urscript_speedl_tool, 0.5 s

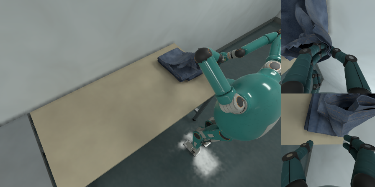R 662 1017 1054, -63 69 35, -60 -72 35, 80, tips 0 -49 145, 12 48 147, -12 48 147. L 499 918 1027, -28 54 79, -18 -84 51, 0, tips 0 8 146, 12 -8 147, -12 -7 147. Base. Camera 1195, 2 83 56, 100 -3 0

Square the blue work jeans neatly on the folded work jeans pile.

speedl(in_tool([0.000, 0.000, 0.000, 0.00, 0.00, 0.00]), a=5) # right
rq_move(92) # right
set_thumb([0.000, 0.000, 0.000]) # right
set_index([0.000, 0.000, 0.000]) # right
set_middle([0.000, 0.000, 0.000]) # right
speedl(in_tool([-0.006, -0.039, 0.000, 0.03, 0.00, 0.00]), a=5) # left
rq_move(255) # left
set_thumb([0.000, 0.000, 0.000]) # left
set_index([0.000, 0.000, 0.000]) # left
set_middle([0.000, 0.000, 0.000]) # left
set_base([0.000, 0.000, 0.000])
